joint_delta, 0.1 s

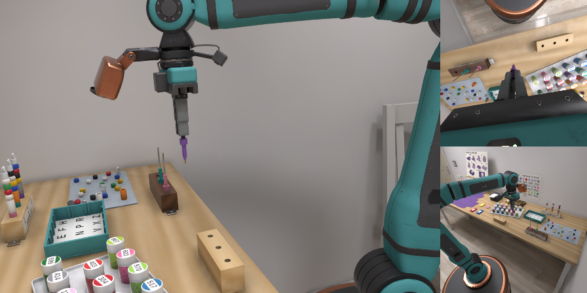R joints 39 -15 107 0 88 -20, 405 -273 226, 0 1 -100, 32 95 1, 7. Base. Camera 796 363 379, -58 -77 -25, -79 62 -6

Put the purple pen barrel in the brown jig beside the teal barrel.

R565527466495507434493 B500500500
